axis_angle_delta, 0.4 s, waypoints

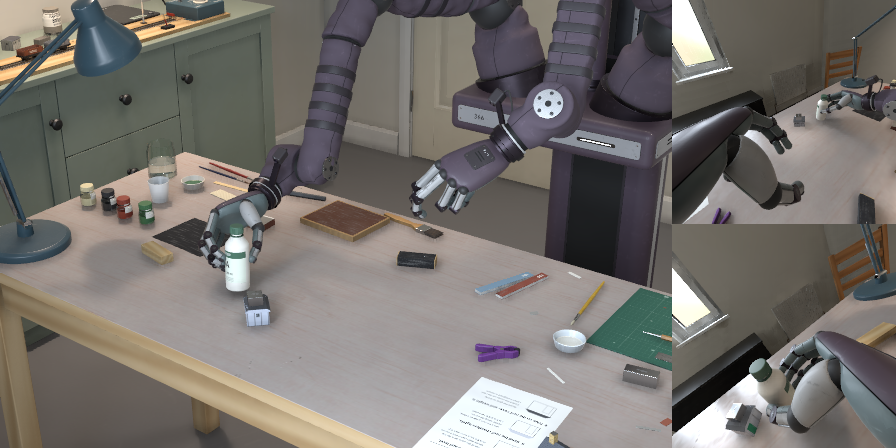R 836 -257 69, 67 60 -44, 67 -74 -1, 34, tips 13 14 139, 21 63 140, 5 64 141, -12 61 137, -27 60 121. L 666 47 183, -6 -48 -88, -94 33 -12, 48, tips 15 -10 140, 23 -73 141, 7 -73 140, -9 -32 70, -22 -32 62. Camera 2007 874 889, -72 -55 -43, -61 79 -2

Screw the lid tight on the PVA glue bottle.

right position: 3.3 -3.3 -0.8; rotation: -0.05 0.00 -1.00 3.6; gripper: 2.0; thumb: 0.3 3.1 -0.7; index: -0.2 -1.7 -0.6; middle: 0.0 -1.1 -0.4; ring: 0.0 -0.4 -0.2
left position: -0.6 4.2 0.4; rotation: -0.23 0.28 0.93 23.7; gripper: 4.8; thumb: 0.0 0.0 0.0; middle: 0.0 0.0 0.0; ring: 0.0 0.0 0.0; little: 0.0 0.0 -0.1
